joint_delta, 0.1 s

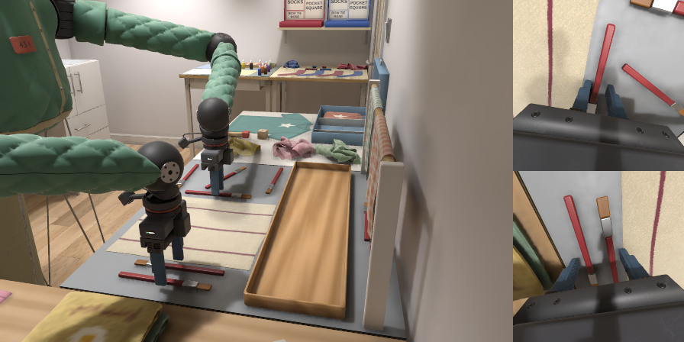R joints 65 71 -87 116 -108 75 -127, 625 -418 24, 1 -1 -100, 10 100 0, 73. L joints 77 25 -100 108 -107 78 -100, 644 -49 22, 0 0 -100, 10 99 0, 28. Torso joints 716. Base. Camera 875 -1063 494, -11 92 -38, 99 12 -1

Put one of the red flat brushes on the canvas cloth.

R494498498495496493499499 L494502498497494492498499 B500500500
